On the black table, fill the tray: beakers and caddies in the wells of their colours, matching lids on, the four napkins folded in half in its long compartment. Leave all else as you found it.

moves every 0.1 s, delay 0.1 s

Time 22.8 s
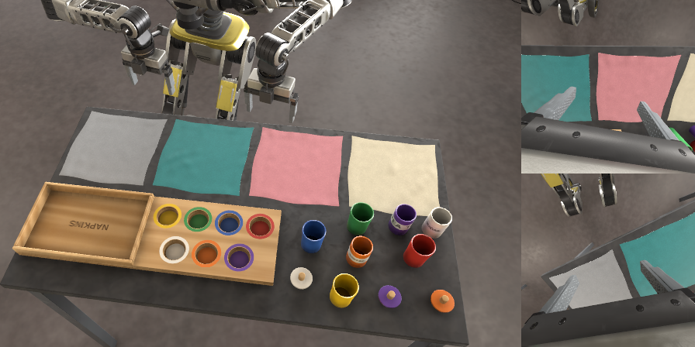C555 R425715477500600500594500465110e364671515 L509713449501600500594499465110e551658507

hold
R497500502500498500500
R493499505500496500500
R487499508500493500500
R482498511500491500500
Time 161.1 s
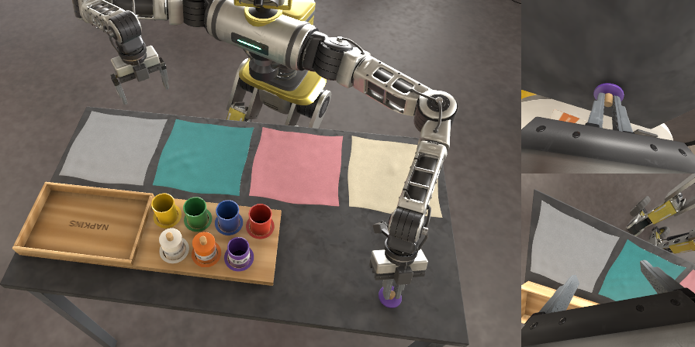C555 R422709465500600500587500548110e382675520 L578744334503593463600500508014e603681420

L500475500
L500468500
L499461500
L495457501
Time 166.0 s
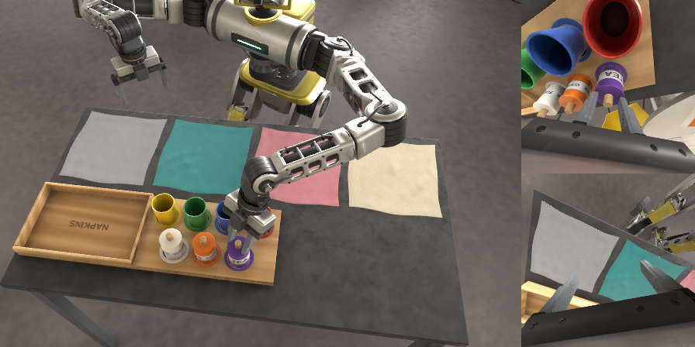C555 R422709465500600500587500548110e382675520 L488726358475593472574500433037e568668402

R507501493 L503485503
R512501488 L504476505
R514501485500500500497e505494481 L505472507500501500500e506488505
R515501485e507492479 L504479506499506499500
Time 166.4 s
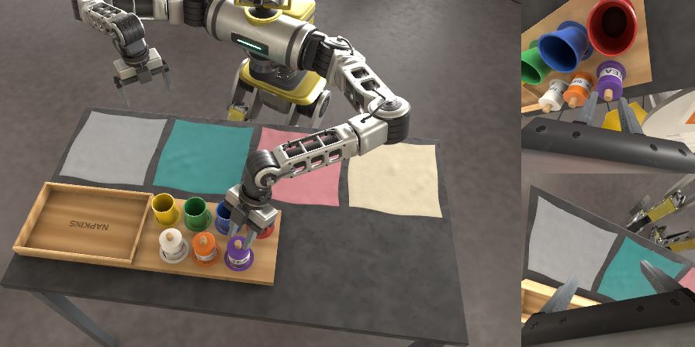C555 R425709462500600500587500548110e382675516 L489720359475593472574500433037e570666402

R515501485500500500497e506494481 L502491505499512497503
R515502484 L501498504500515496500
R515501485500501500496 L501499503500516496500
R515501486 L501499502500516496500
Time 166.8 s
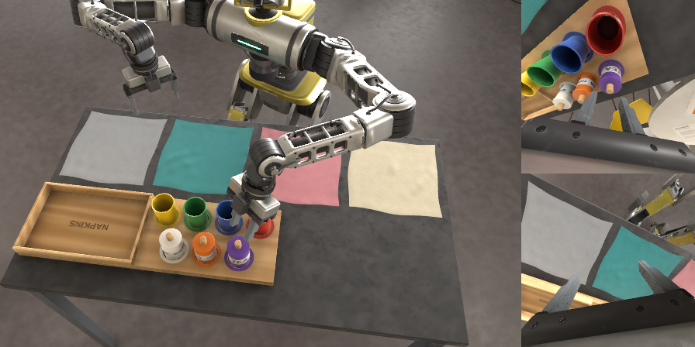C555 R432710454500600500588500548100e386672505 L491714362474593476561497421040e571664404

R514501485499501500497 L501499502499516496500
R514501485 L500499503499517496500
R515501486500500500497 L500500502499516496504
R515502485 L501500502500516496500e496498499
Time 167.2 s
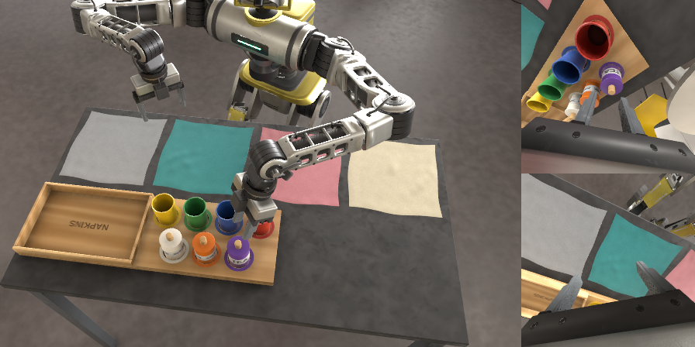C555 R438710448500600500588500547097e389671499 L491714363474595481542493409040e571665403

R514502485500500500496 L501500503500516496500
R514501486 L501499503499516496500
R515501485500501500497 L501500503499516496500
R515501485 L501500503500516497500
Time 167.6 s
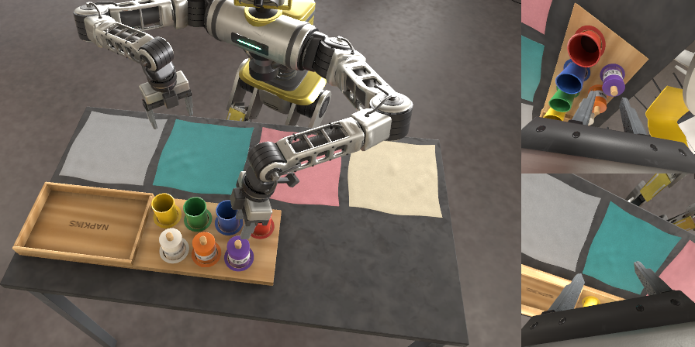C555 R444711442500600500588500547090e393671491 L491714364476596486518491402044e569665403

R515501485499500499497 L502500503500516496504
R514501486499500499500 L502500503499516496500
R514501486500501500497 L501500503499516496500
R514502485 L501500503500516496500
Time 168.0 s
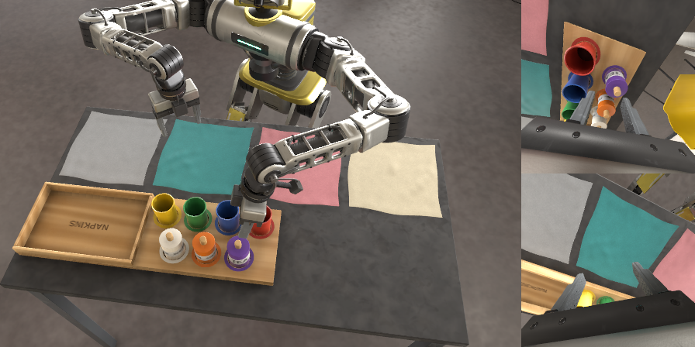C555 R450711435500600500588500547084e398670484 L492714365478597491493489401048e568665402

R515502485500500500496 L501500503500516496500e495497500
R515501485 L501500503499516496500
R514501486499500500497 L502499503499516496504
R514501486 L502500502500516497500
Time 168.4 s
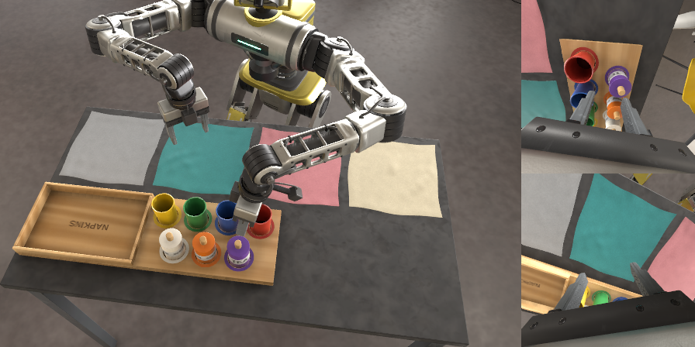C555 R457712428500600500589500546074e406670475 L493714367483598495466490407048e565665402

R514501485500501500497e516495488 L502500502500516497503
R515501485 L502500503499516496500
R515501485500500500496 L502500503499516496500
R514501485 L502500503499516496500
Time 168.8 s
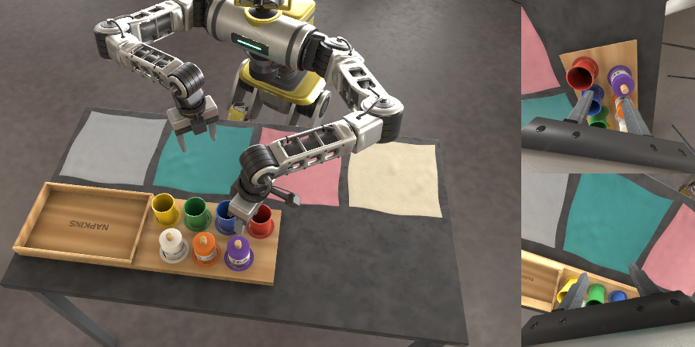C555 R464712422500600500589500545067e413669470 L494713368488599498444492418052e564665401

R514501485499501500497 L502500502499516496503
R514501486 L501500502500516496500
R514501486500500500497 L501500502500515496500e494496500
R514502486500500500500 L502500503499515496500
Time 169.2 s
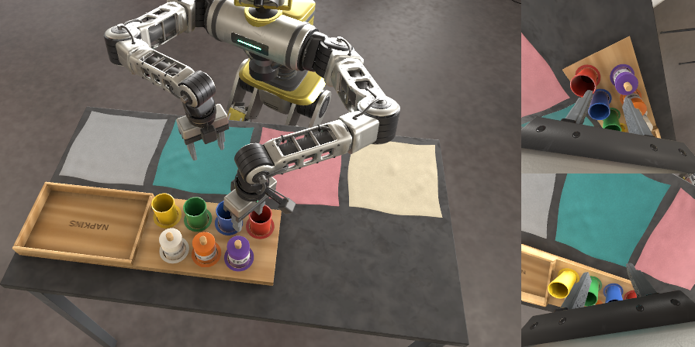C555 R469713416500600500590500544064e419669466 L494713368493600500427495432055e562665401

R514501486 L502499502499515497500
R512501488 L501500502500513497500
R509501491500501500497 L501500501500510497503
R506501494 L501500501500507498500
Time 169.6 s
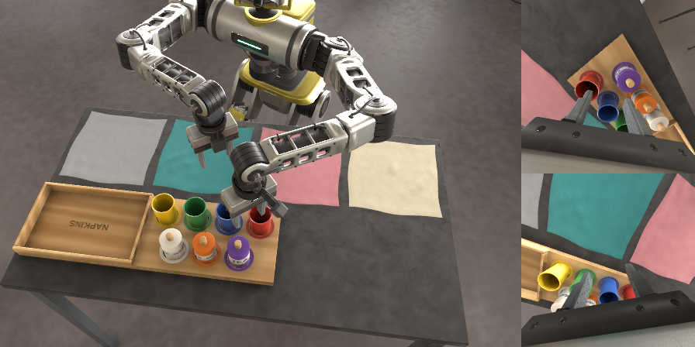C555 R475713410500600500590500544058e428669462 L495713369498600500413499451055e560664401

R505500495 L501500501500505499500
hold
hold
hold
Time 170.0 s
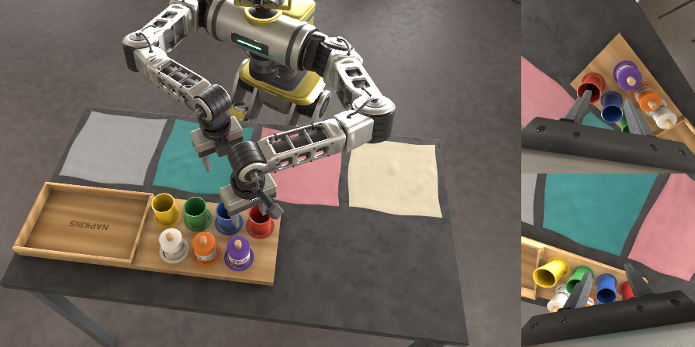C555 R477713408500600500590500544058e430669461 L495713370500600500410500456058e560664401

hold
hold
B500500503
B500500513
B500500528
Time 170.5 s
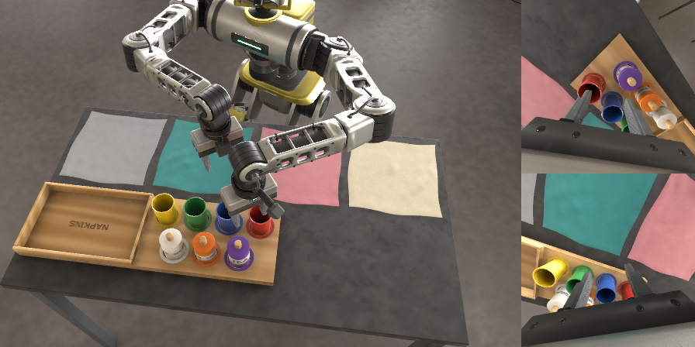C555 R477713408500600500590500544058e430669461 L496713370500600500411500455058e560664401

R501500499 L501500500 B500500542
L502500500 B500500553
R501500500 B500500562
R501500500500499500500 B500500569
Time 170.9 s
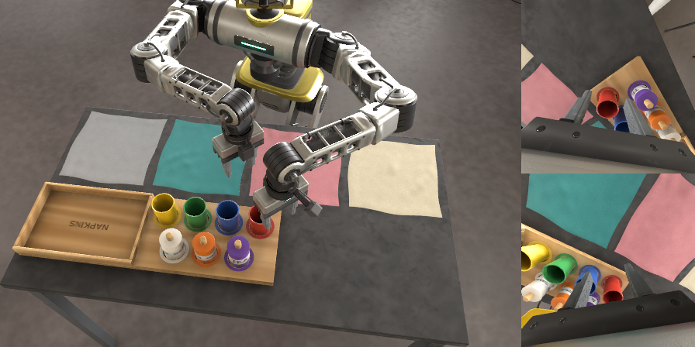C555 R494713404500600500581500558058e439669449 L519713369500600500419500442058e578664411

B500500573
B500500573
B500500570
R500500501 L500500500 B500500564
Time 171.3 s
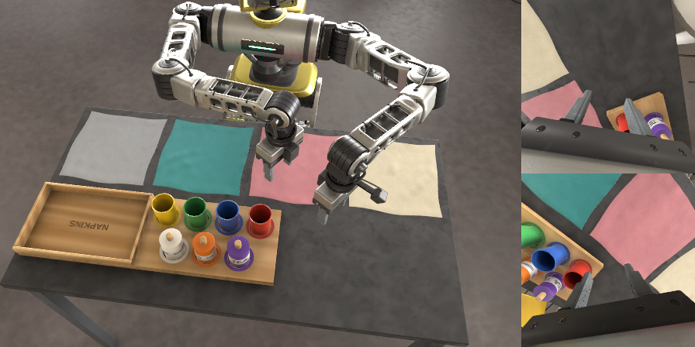C555 R518713403500600500566500575058e455669435 L550713375500600500433500425058e598664428

B500500555
B500500544
L499500500 B500500531
R499500499 B500500517
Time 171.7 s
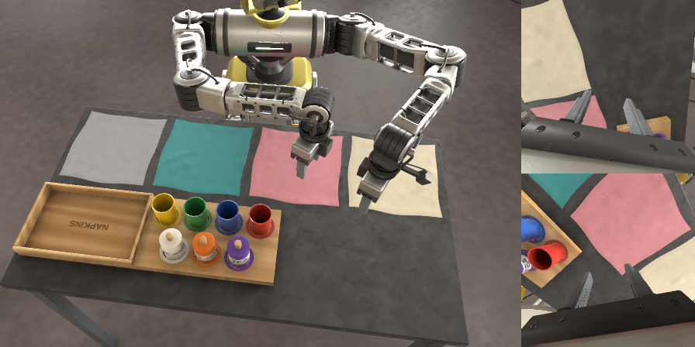C555 R532713405500600500556500583058e464669429 L567713381500600500444500417058e607664440

R498500499 L498500499
B500500501
B500500502
R501500500500501500500 B500500505
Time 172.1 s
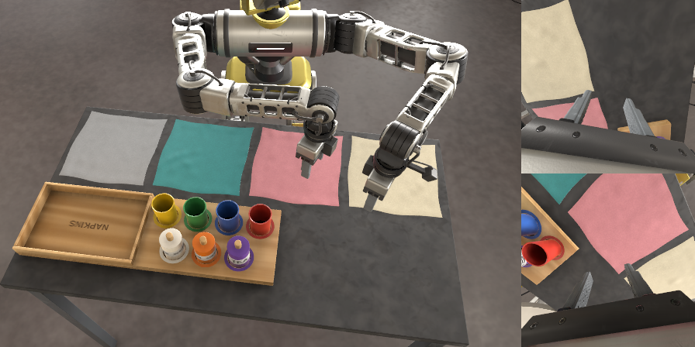C555 R534713406500600500554500584058e466670428 L569713382500600500445500416058e609664442

B500500506
R500500500 B500500507
B500500509
B500500511
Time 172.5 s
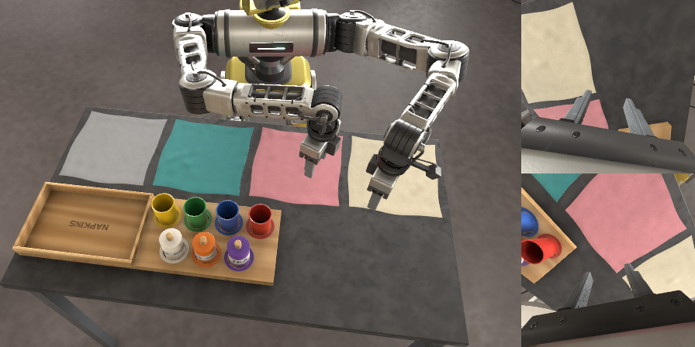C555 R536713406500600500553500585058e468670427 L572713384500600500447500415058e611664445

B500500512
B500500512
B500500513
B500500515
